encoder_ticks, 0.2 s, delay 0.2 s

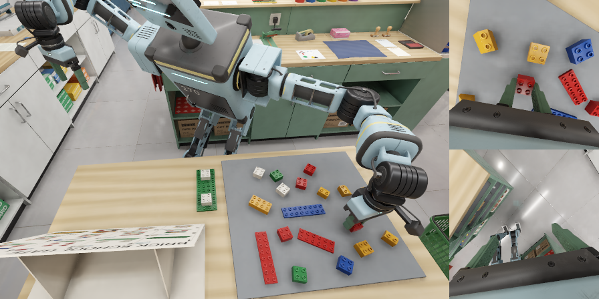R joints 13 132 37 108 131 -87 38, 434 -313 220, 0 0 -100, 0 -100 0, 110. L joints 104 93 -66 79 -89 95 32, 381 686 37, 2 -1 -100, 72 -70 2, 31. Torso joints 335. Base. Camera 789 495 625, -60 -33 -73, -49 87 0
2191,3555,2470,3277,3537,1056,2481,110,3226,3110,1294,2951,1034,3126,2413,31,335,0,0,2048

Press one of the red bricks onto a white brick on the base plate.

2191,3555,2470,3277,3537,1056,2481,110,3246,3086,1357,3050,1031,3214,2521,1,335,0,0,2048
